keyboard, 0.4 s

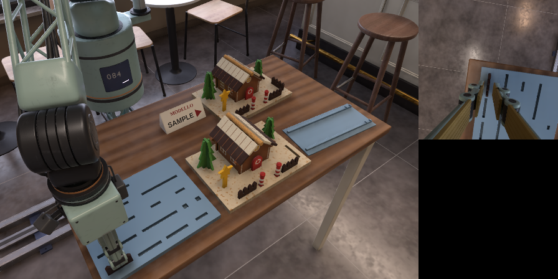R -207 642 314, 0 100 0, -58 0 81, 22. Base. Camera 723, -1 70 71, 100 1 0

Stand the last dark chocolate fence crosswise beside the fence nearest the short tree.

> f23
